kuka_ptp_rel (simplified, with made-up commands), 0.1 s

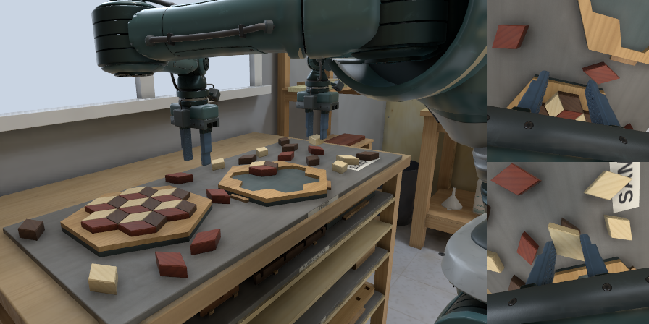R joints 97 37 -110 85 -83 76 -53, 522 -205 99, -1 -1 -100, -99 -16 1, 35. L joints 86 37 -93 84 88 -84 -31, 529 191 101, 1 -1 -100, -98 -20 -1, 51. Torso joints 433. Base. Camera -160 575 314, 77 -58 -28, -61 -80 -2

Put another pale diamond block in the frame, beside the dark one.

R: PTP_REL {A1 -0.19, A2 -2.61, A3 0.37, A4 0.10, A5 0.02, A6 0.00, A7 6.23}
R: GRIP(0.3)
L: PTP_REL {A1 -0.34, A2 2.67, A3 0.56, A4 -0.46, A5 -0.01, A6 0.12, A7 0.15}
